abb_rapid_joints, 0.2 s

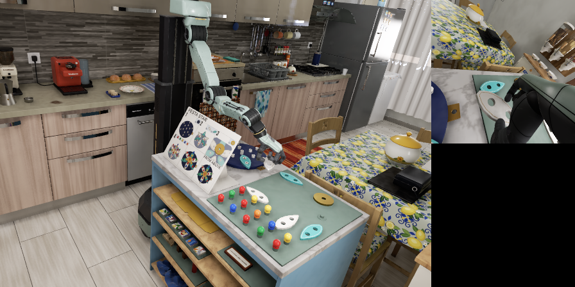R joints 10 43 55 29 -73 -53, 799 -17 96, 1 -1 -100, 76 65 0, 28, tips 22 24 130, 22 89 131, 8 54 77, -14 51 68. Torso joints 740. Base. Camera 1628 -1123 812, -68 60 -43, 62 78 11
MoveAbsJ [9.8,42.6,54.6,28.6,-73.3,-53.0], vmax, fine, tool0;
g_MoveTo 28.2;
Set_thumb [21.7,23.8,129.6];
Set_index [21.8,88.5,131.2];
Set_middle [7.9,53.6,76.8];
Set_ring [-13.5,51.3,68.1];
Set_torso [739.7];
Set_base [0.0,0.0,0.0];

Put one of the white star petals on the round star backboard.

MoveAbsJ [9.8,42.6,54.6,31.8,-78.4,-60.6], vmax, fine, tool0;
g_MoveTo 13.2;
Set_thumb [22.2,32.7,126.8];
Set_index [22.9,79.8,128.2];
Set_middle [7.8,53.4,77.5];
Set_ring [-13.5,51.3,68.0];
Set_base [-0.1,0.0,0.0];
